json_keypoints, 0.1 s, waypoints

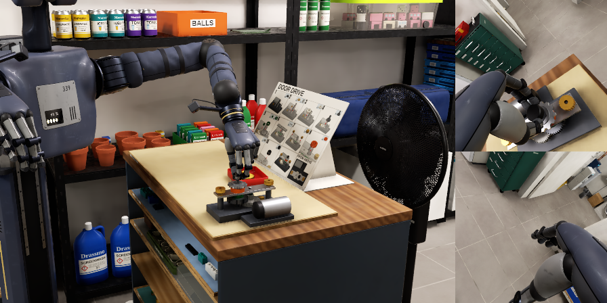R 454 -353 306, 0 0 -100, 100 0 0, 96, tips 15 -12 123, 21 106 124, 4 106 125, -13 107 122, -28 104 102. L 537 224 127, 0 0 -100, -86 50 0, 20, tips 15 -30 124, 23 -65 125, 5 -65 125, -10 -43 56, -22 -41 51. Base. Camera 1283 -883 590, -55 78 -29, 82 58 0
{"right": {"points": [454.3, -353.3, 425.9, 396.2, -353.3, 305.9, 512.2, -353.3, 305.9], "thumb": [14.9, -12.0, 123.1], "index": [21.1, 105.6, 124.2], "middle": [3.9, 106.3, 125.3], "ring": [-12.5, 106.7, 121.6], "little": [-28.2, 104.4, 102.2]}, "left": {"points": [537.1, 223.5, 247.2, 520.1, 233.8, 127.2, 554.9, 213.5, 127.2], "thumb": [15.2, -29.7, 123.8], "index": [23.1, -64.8, 124.7], "middle": [5.4, -65.1, 124.9], "ring": [-10.4, -43.3, 55.7], "little": [-21.9, -41.5, 50.8]}, "base": [0.0, 0.0, 0.000]}

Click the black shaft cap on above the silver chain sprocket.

{"right": {"points": [454.3, -353.0, 426.5, 396.2, -353.0, 306.6, 512.2, -353.0, 306.5]}, "left": {"points": [537.4, 222.8, 237.4, 525.8, 229.5, 117.5, 548.5, 216.5, 117.4], "thumb": [15.2, -48.7, 117.8], "index": [21.7, -55.4, 122.0], "middle": [5.4, -55.1, 121.0], "ring": [-10.6, -43.6, 55.4], "little": [-21.2, -40.6, 51.4]}, "base": [-0.1, 0.0, 0.001]}
